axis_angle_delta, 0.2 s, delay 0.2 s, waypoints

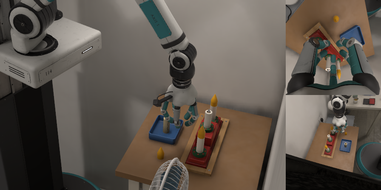R 527 180 148, 0 6 -100, -32 94 6, 38, tips 0 -27 147, 25 -8 147, 16 22 147, -16 22 147, -26 -8 146. Camera 1155 -908 1125, -48 66 -58, 80 59 2

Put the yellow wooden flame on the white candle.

position: -3.1 -5.4 -5.2; rotation: -0.98 -0.19 0.07 0.5; gripper: 3.8; thumb: 0.0 0.1 0.0; index: 0.0 0.0 0.0; middle: 0.0 0.0 0.0; ring: -0.1 0.1 0.0; little: 0.0 0.0 0.0
